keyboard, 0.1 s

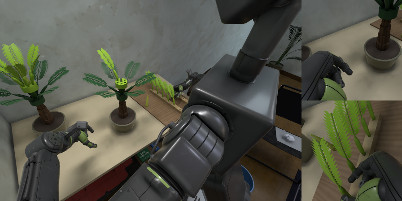R 234 664 813, -32 35 -88, -79 41 45, 13, tips 15 27 124, 15 66 126, 6 43 74, -10 41 66, -21 39 60. L -195 537 352, 45 87 22, 42 1 -91, 40, tips 15 -9 124, 15 -85 125, 7 -43 74, -10 -40 66, -21 -39 59. Base. Camera 745, 6 66 75, 100 -9 0

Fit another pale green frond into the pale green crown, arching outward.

R> a2 f2 s5
